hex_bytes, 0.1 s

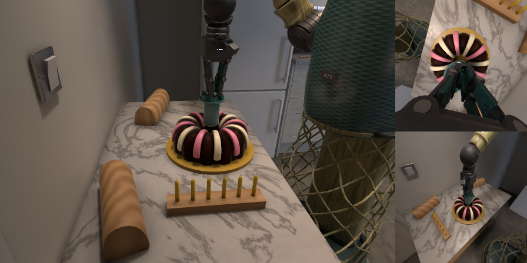R 54 241 750, -1 100 1, -97 -1 -25, 12. Base. Camera 462, 1 46 89, 100 -2 0

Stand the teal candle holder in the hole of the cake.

7FF7FE8D9800800800EC6800800800
